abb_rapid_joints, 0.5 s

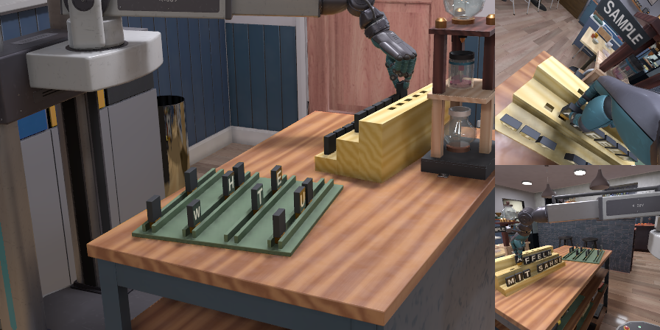R joints -22 86 200 -22 -58 41, 784 253 154, -3 1 -100, 98 -20 -3, 0, tips 16 40 122, 16 63 122, 7 33 70, -8 29 64, -17 31 56. Torso joints 700. Camera 1322 -1745 664, -42 85 -33, 90 42 -5
MoveAbsJ [-22.2,86.4,199.5,-21.8,-57.6,40.6], vmax, fine, tool0;
g_MoveTo 0.0;
Set_thumb [15.5,40.3,122.3];
Set_index [15.7,62.7,122.3];
Set_middle [6.8,32.5,70.2];
Set_ring [-7.7,29.1,64.0];
Set_little [-17.2,31.2,56.2];
Set_torso [699.5];

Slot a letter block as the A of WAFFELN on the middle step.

MoveAbsJ [-22.1,86.1,199.3,-21.8,-57.3,40.8], vmax, fine, tool0;
g_MoveTo 0.4;
Set_thumb [16.8,57.5,115.0];
Set_index [17.5,50.2,119.8];
Set_middle [6.8,32.2,69.5];
Set_ring [-8.0,28.5,63.9];
Set_little [-16.7,31.3,56.8];
